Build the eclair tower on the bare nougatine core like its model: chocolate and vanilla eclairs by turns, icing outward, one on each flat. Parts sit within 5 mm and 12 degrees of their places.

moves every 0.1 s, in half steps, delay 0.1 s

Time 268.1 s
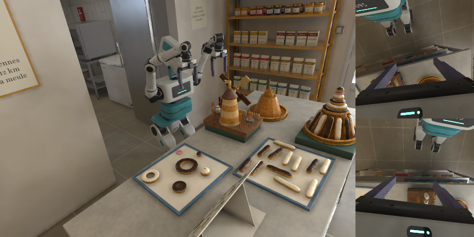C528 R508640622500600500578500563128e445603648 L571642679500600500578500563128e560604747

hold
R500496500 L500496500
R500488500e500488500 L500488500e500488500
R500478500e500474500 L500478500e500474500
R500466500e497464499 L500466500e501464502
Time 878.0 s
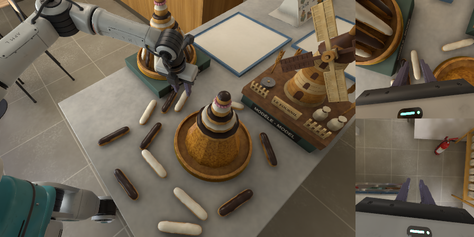C558 R502577160514597478416500446032e429529138 L499639370511597523590500456040e419561372

hold
L500500500
hold
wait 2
L500504500508498494497
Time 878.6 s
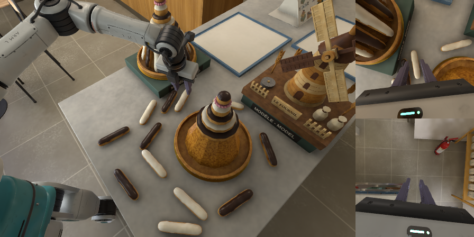C558 R502577160514597478416500446032e429529138 L499638370511597523590500456040e419561372

L500508500518498491500
L500508500521500491500
L500508500521500491500e501492497
L500508500521500491500
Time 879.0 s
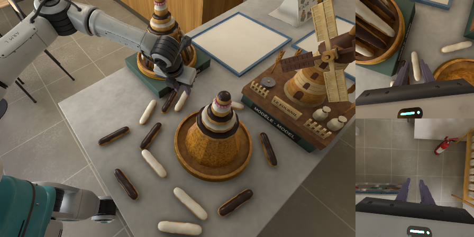C558 R502577160514597478416500446032e429529138 L499639370517592535590500457037e419561372

L498506501519498490500
L498506501521498488500
L498506501521500491500
L500504500512500497500
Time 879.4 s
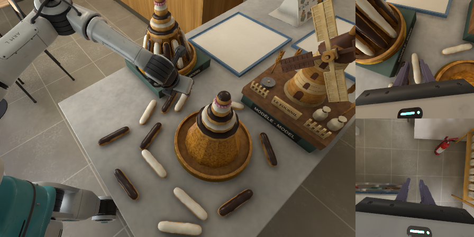C558 R502577160514597478416500446032e429529138 L499641370524584549590499457037e420561371

hold
L500500500
hold
hold
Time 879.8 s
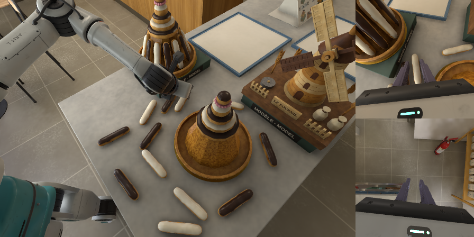C558 R502577160514597478416500446032e429529138 L499641370524582552591500458037e421561371

L503518508
L506534513500498500500e504528502
L506538513
L503530508500500500496
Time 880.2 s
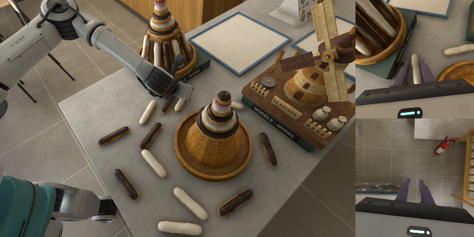C558 R502577160514597478416500446032e429529138 L499647372523582552591500459037e422565371

L502518503
L501512502
hold
L500504500500500500496
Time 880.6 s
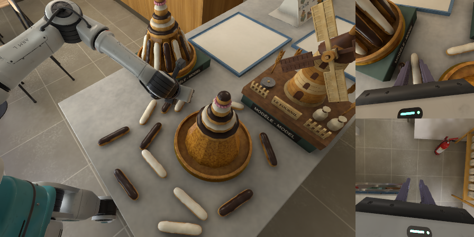C558 R502577160514597478416500446032e429529138 L500650373524582552591500458033e423566371

hold
L500500500500500500496
hold
L500500500500500500496
hold
L500500500500500500496
